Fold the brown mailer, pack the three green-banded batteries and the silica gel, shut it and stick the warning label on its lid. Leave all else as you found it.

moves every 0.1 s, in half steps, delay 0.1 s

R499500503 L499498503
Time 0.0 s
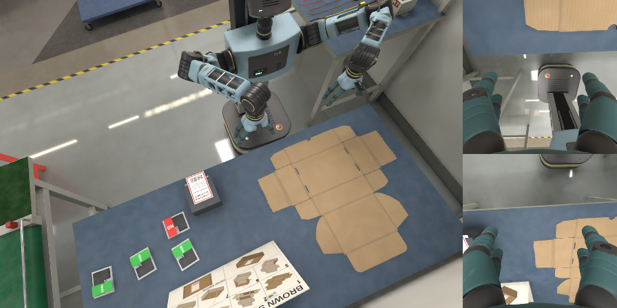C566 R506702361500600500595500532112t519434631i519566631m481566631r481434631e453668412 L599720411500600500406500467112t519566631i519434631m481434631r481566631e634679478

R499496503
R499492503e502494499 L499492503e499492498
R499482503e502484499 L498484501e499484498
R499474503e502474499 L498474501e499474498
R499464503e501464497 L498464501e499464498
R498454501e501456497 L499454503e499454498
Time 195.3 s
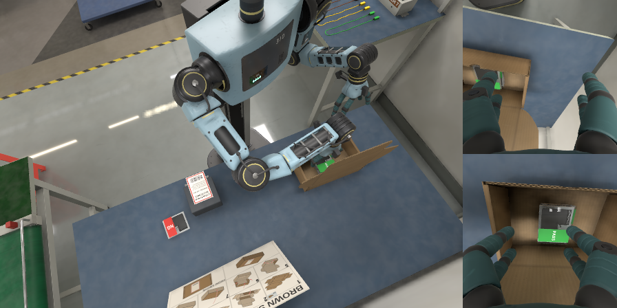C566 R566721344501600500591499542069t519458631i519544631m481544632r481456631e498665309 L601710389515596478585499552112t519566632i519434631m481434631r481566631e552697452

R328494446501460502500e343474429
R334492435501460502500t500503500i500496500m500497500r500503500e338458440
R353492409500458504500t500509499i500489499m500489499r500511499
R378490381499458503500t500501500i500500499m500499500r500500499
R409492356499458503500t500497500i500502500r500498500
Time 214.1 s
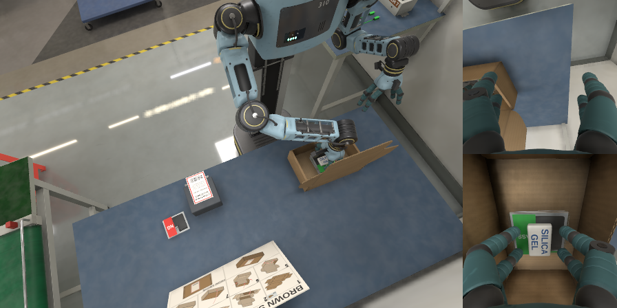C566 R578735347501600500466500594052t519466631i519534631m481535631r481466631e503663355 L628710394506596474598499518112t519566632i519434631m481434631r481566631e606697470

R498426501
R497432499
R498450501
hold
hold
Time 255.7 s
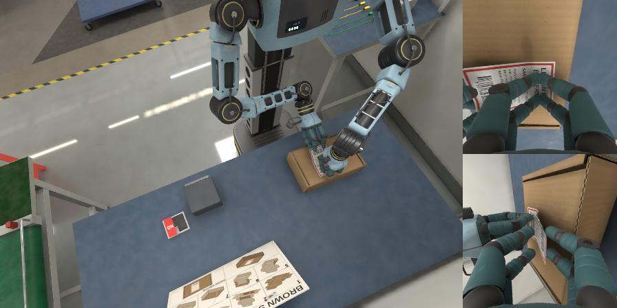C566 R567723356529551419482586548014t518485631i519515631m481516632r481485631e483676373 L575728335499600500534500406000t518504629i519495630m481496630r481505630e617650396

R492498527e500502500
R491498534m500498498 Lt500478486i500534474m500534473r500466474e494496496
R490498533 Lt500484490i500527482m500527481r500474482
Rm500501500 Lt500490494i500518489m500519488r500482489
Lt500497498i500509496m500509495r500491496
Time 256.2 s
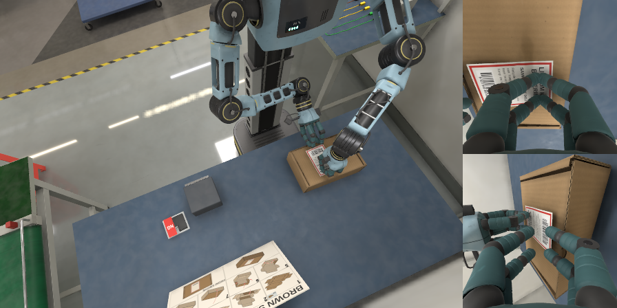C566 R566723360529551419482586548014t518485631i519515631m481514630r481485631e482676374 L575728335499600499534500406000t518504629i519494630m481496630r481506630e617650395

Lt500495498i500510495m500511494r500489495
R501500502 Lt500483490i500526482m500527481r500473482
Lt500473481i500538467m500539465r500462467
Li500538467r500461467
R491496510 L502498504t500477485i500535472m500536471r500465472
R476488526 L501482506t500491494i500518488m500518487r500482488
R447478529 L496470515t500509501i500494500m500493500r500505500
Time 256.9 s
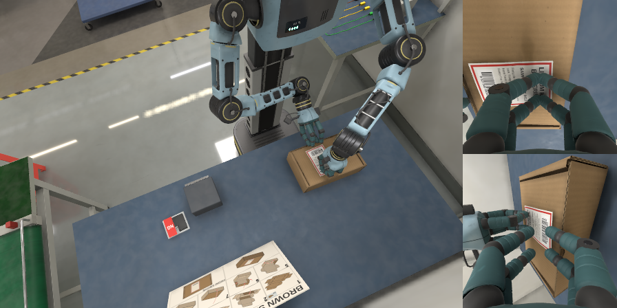C566 R565723361529551419482586548014t518485631i519515631m481515631r481485631e482676374 L575728335500600500534500406000t518504629i519495629m481496629r481505629e617649395

R410468518 L489460531t500515503i500486502m500484502r500514502
R379464498 L483464547
R361460477 L481474556i500489502
R356460460 L478488560t500503500
R357460451 L479498562
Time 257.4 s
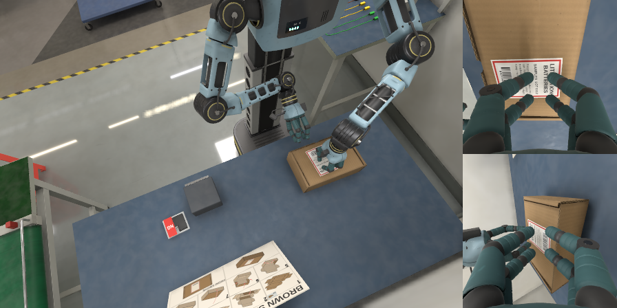C566 R549718363530551420482586548013t518485631i519515631m481515631r481485631e467671373 L573722340500600499534499406020t518519631i519483631m481482631r481518631e622648396

R371462449 L484510553
R393470459 L488524538
R424476470 L494534522
R456486484 L498538510
L500534504
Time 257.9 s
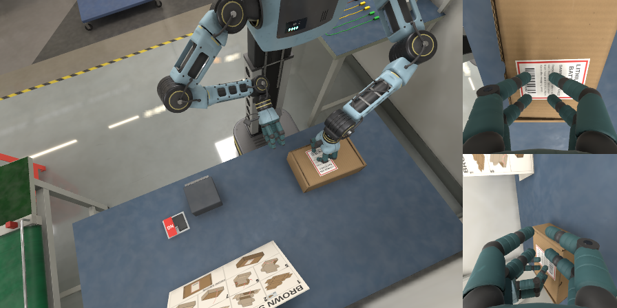C566 R526711354530552420482586548013t518485631i519515631m481515631r481485631e444653374 L570725349500600499534499406023t518520631i519480631m481480631r481519631e625650399

hold
hold
hold
hold
Lr500501501
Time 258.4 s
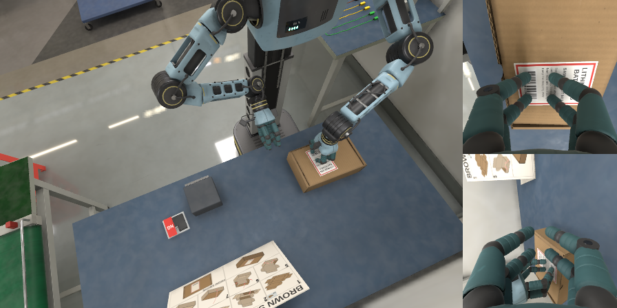C566 R523710353529551419482586548013t518485631i519515631m481515631r481485631e441651375 L570728349500600499534499406023t518519631i519480631m481480631r481519631e624651399

Lt500501501r500502501
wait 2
Rt500487500i500513500m500513500r500487500 L502482504t500515501i500488500m500488500r500516501
Rt500475500i500524500m500525500r500475500 L505456507501498502500t500530500i500477500m500477500r500531500
Rt500475500i500526500m500526500r500474500 L528432520499484503500t500532498r500532499
L553422542495466504500t500513499r500515499e586466532
Rt500493500 L584436568492444506500t500499499r500501499
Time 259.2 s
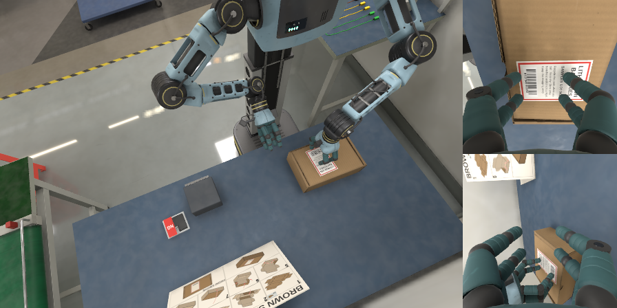C566 R523711353529551419482586548053t518464631i519533631m481534631r481467631e441651375 L570723350500600499536499407065t518544631i519464631m481463632r481542632e627649399

L607454586488428507500t500494501
L621472598486418508500
L625480602486414508500
L626482604487414510500
L626482604487414510500
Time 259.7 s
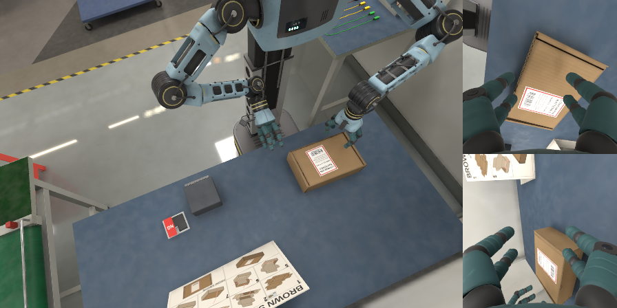C566 R523711353529551419482586548069t518457631i519543631m481542631r481458631e441651375 L589714364498599490572495431069t518543631i519458631m481458631r481544631e650646416

L627484606486412508500
L627484606486412508500
L624484605486412508500
L620484600486416508500
L600486585490430507500
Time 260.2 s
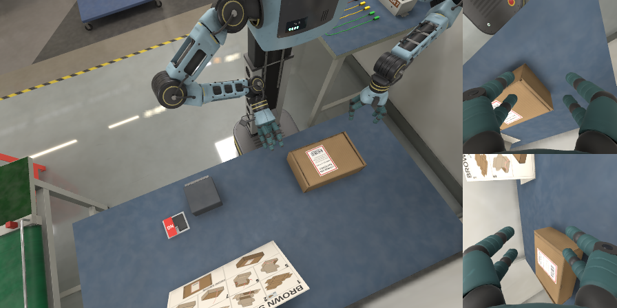C566 R523711353529551419482586548069t518457631i519543631m481542631r481458631e441651375 L614711383500598479598497482069t518543631i519458631m481458631r481544631e666639448

L579488566491446504500
L549492542494466502500
hold
L508498509500492500500
hold
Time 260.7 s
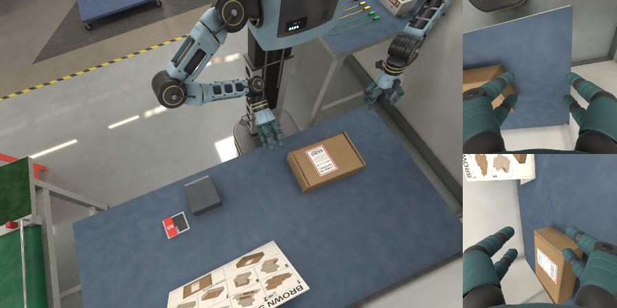C566 R523711353529551419482586548069t518457631i519543631m481542631r481458631e441651375 L629709395504596474599500517069t518543631i519458631m481458631r481544631e667629468

hold
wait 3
R498500501 L498500501
R497500499
hold
R498500501 L498500501
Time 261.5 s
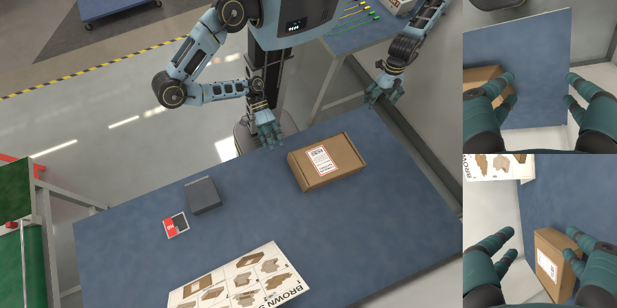C566 R523711353529551419482586548069t518457631i519543631m481542631r481458631e441651375 L629709395505597475598500518069t518543631i519458631m481458631r481544631e667629468

hold
hold
hold
hold
hold
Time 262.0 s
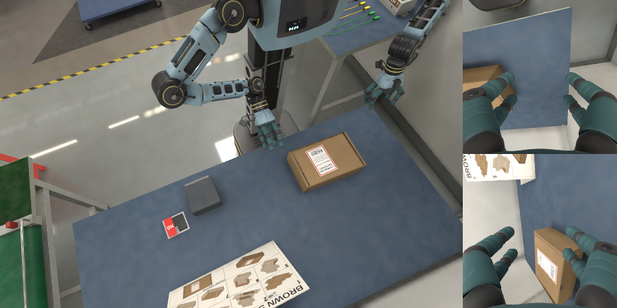C566 R523711353529551419482586548069t518457631i519543631m481542631r481458631e441651375 L629710395505597475598500518069t518543631i519458631m481458631r481544631e667629468

hold
hold
hold
hold
hold
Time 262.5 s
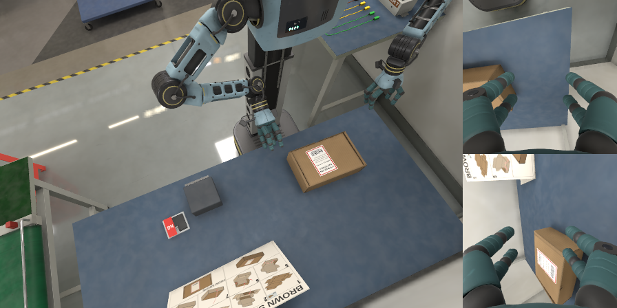C566 R523711353529551419482586548069t518457631i519543631m481542631r481458631e441651375 L629710395505597475598500518069t518543631i519458631m481458631r481544631e667629468

done
